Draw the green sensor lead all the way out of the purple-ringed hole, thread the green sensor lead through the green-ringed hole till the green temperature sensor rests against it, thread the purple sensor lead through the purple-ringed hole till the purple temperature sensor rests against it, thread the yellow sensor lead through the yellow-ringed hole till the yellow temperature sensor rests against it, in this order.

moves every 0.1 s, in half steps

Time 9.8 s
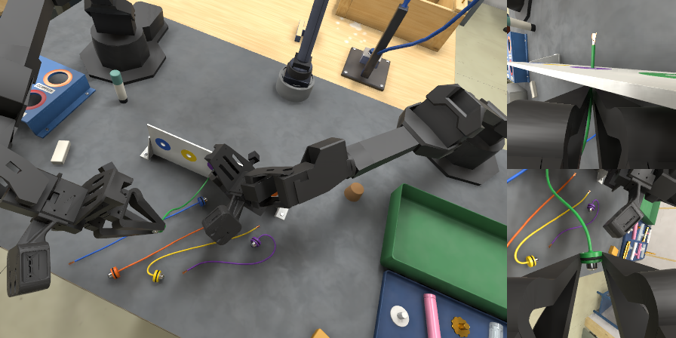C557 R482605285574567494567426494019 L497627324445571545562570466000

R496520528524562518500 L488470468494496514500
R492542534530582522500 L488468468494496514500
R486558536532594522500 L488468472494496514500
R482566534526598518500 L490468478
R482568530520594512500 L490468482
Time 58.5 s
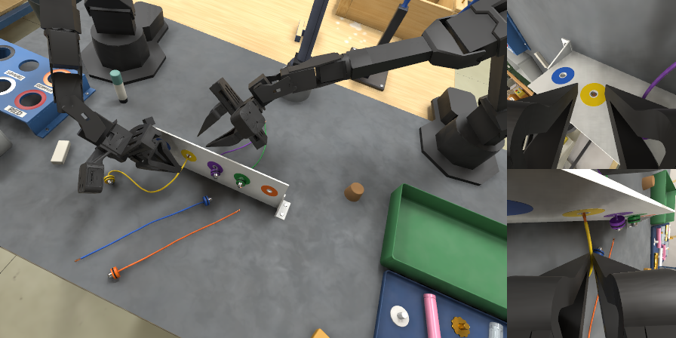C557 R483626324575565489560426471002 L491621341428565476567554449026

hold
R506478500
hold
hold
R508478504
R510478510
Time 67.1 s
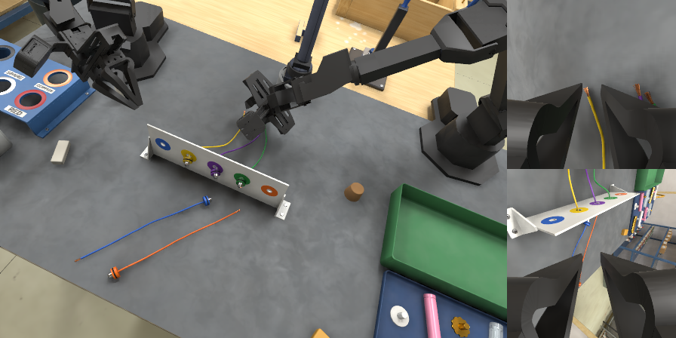C557 R464601340560562450559423476017 L519636379464582545563556447018

L530374438494484518500
L546368422490474526500
L560374410488466532500
L570380402486460536500
L576384398486458540500
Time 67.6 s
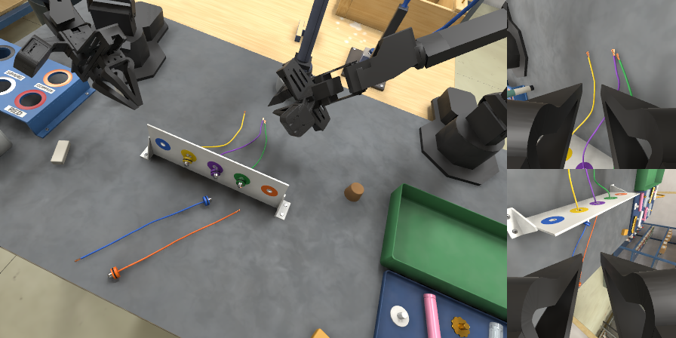C557 R464601340560562450559423476017 L530617364446578531564562455018

L578388396488458542500
L576394400490460540500
L568406410492464538500
L558418426494468532500
L542434446496476526500
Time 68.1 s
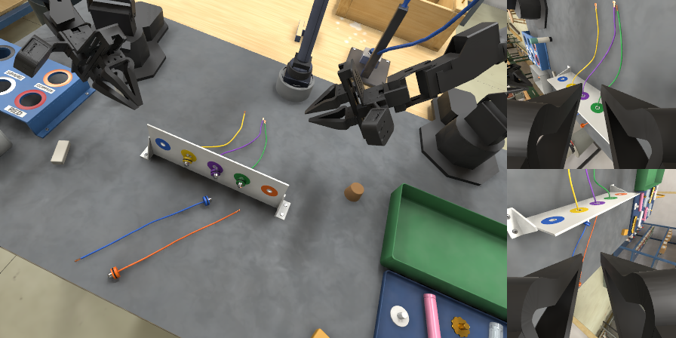C557 R464601340560562450559423476017 L544602346425565510559573466018

L528450464498484520500
L516462478
hold
hold
hold
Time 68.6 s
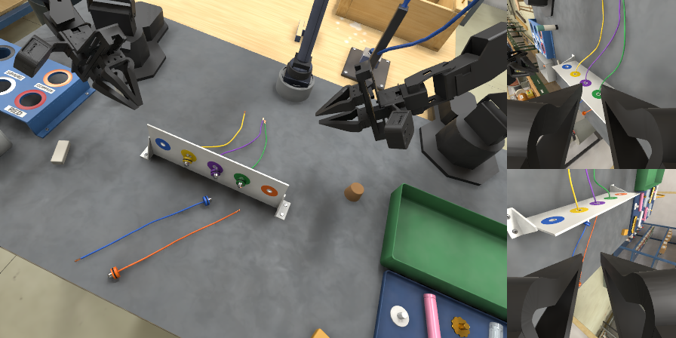C557 R464601340560562450559423476017 L547599343421561507557576468018

hold
hold
hold
hold
hold
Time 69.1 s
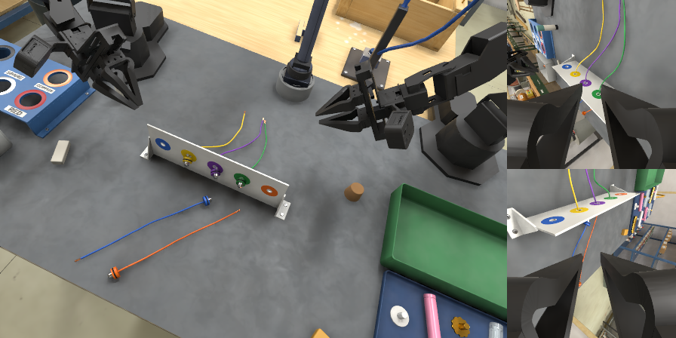C557 R464601340560562450559423475017 L547599343421561507557576468018

hold
hold
hold
hold
hold
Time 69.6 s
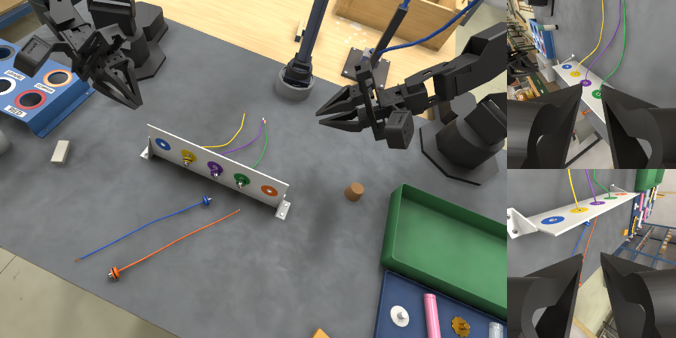C557 R464601340560562450559423475017 L547599343421561507557576468018

done
